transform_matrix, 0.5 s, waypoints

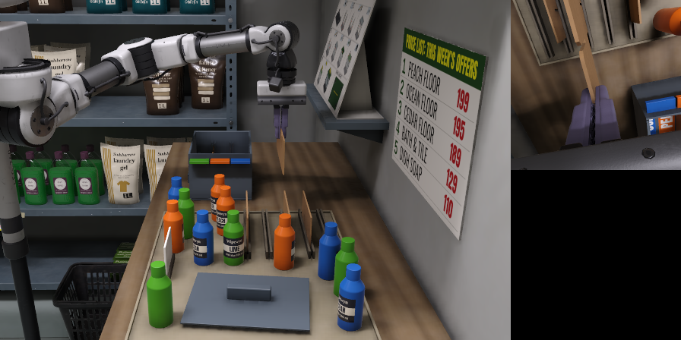R 764 195 222, 1 0 -100, -100 -1 -1, 2. Base. Camera 668 -1062 587, 3 94 -34, 100 -3 1
matrix: 0.008 -1.000 0.006 0.764 -1.000 -0.008 0.002 0.195 -0.002 -0.006 -1.000 0.222; gripper: 0.002
base: 0.000 0.000 0.000

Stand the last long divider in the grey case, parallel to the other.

matrix: 0.008 -1.000 0.003 0.663 -1.000 -0.008 0.002 0.363 -0.002 -0.003 -1.000 0.221; gripper: 0.000
